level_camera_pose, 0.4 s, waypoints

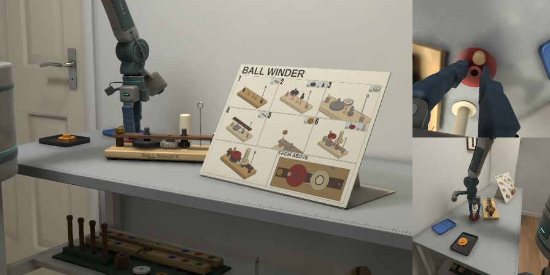R -219 325 1905, 0 100 1, 22 -1 97, 27. Base. Camera 367, 0 18 98, 100 1 0
R445581726500600501522499597027 B500500500

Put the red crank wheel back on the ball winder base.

R454561705500600500521500598017
